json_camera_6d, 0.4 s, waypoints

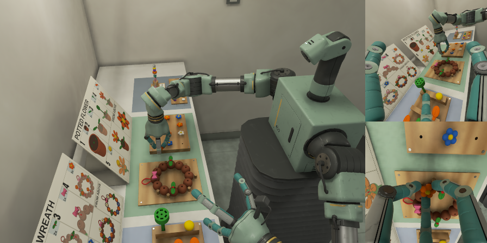R -96 105 1102, 2 77 64, 92 24 -31, 23, tips 0 -18 146, 17 10 146, -18 10 146. L 81 192 675, -59 -45 67, 77 -56 31, 142, tips 0 82 147, 71 -41 147, -71 -41 147. Base. Camera 871, -1 -77 -63
{"right": {"position": [-0.096, 0.105, 1.102], "rotation": [0.388, -0.591, 0.707, 0.921, 0.236, -0.309], "gripper": 0.023, "thumb": [0.000, -0.018, 0.146], "index": [0.017, 0.010, 0.146], "middle": [-0.018, 0.010, 0.146]}, "left": {"position": [0.081, 0.192, 0.675], "rotation": [-0.238, -0.698, -0.675, 0.771, -0.559, 0.307], "gripper": 0.142, "thumb": [0.000, 0.082, 0.147], "index": [0.071, -0.041, 0.147], "middle": [-0.071, -0.041, 0.147]}, "base": [0.000, 0.000, 0.000]}

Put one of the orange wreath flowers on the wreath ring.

{"right": {"position": [-0.088, 0.127, 1.078], "rotation": [0.077, -0.633, 0.770, 0.997, 0.033, -0.072], "gripper": 0.008, "thumb": [0.000, -0.015, 0.144], "index": [0.011, 0.007, 0.144], "middle": [-0.012, 0.007, 0.144]}, "left": {"position": [0.081, 0.192, 0.675], "rotation": [-0.237, -0.699, -0.675, 0.771, -0.558, 0.308], "gripper": 0.142, "thumb": [0.000, 0.082, 0.147], "index": [0.071, -0.041, 0.147], "middle": [-0.071, -0.041, 0.147]}, "base": [0.000, 0.000, 0.000]}
